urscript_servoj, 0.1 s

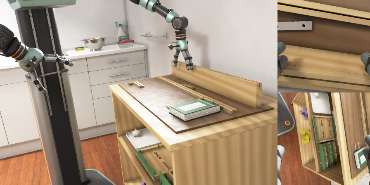R joints -16 9 119 55 -102 -57, 299 -100 210, -11 71 -70, 35 69 64, 126, tips 0 -75 146, 12 74 147, -12 74 147. L joints -30 67 76 75 -56 -29, 277 631 109, 0 0 -100, -97 24 0, 122, tips 0 70 145, 12 -69 147, -12 -69 147. Torso joints 899. Base. Camera 1248 -431 390, -77 58 -28, 62 78 -10
servoj([-0.2852, 0.1510, 2.0756, 0.9641, -1.7773, -1.0009]) # right
rq_move(0) # right
set_thumb([0.000, -0.075, 0.146]) # right
set_index([0.012, 0.074, 0.147]) # right
set_middle([-0.012, 0.074, 0.147]) # right
servoj([-0.5155, 1.1760, 1.3311, 1.3133, -0.9789, -0.5062]) # left
rq_move(9) # left
set_thumb([0.000, 0.070, 0.145]) # left
set_index([0.012, -0.069, 0.147]) # left
set_middle([-0.012, -0.069, 0.147]) # left
set_torso([0.899])
set_base([0.000, 0.000, 0.0000])

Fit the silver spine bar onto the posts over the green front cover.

servoj([-0.2845, 0.1531, 2.0745, 0.9667, -1.7762, -1.0007]) # right
servoj([-0.3886, 1.0489, 1.3211, 1.1576, -1.0631, -0.4540]) # left
set_index([0.012, -0.068, 0.146]) # left
